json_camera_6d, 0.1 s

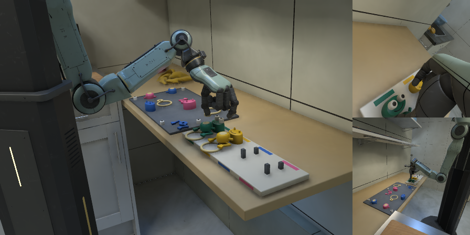R 141 -14 1144, 9 93 35, 76 17 -63, 44, tips 20 11 148, 19 97 144, 8 52 90, -13 48 79. Base. Camera 493, -8 -93 -36
{"arm": {"position": [0.141, -0.014, 1.144], "rotation": [0.644, -0.321, 0.694, 0.760, 0.166, -0.629], "gripper": 0.044, "thumb": [0.020, 0.011, 0.148], "index": [0.019, 0.097, 0.144], "middle": [0.008, 0.052, 0.090], "ring": [-0.013, 0.048, 0.079]}, "base": [0.000, 0.000, 0.000]}

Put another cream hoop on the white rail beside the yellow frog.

{"arm": {"position": [0.117, -0.028, 1.188], "rotation": [0.539, -0.343, 0.769, 0.838, 0.129, -0.530], "gripper": 0.031, "thumb": [0.021, 0.022, 0.130], "index": [0.022, 0.088, 0.130], "middle": [0.008, 0.052, 0.089], "ring": [-0.013, 0.048, 0.079]}, "base": [0.000, 0.000, 0.000]}
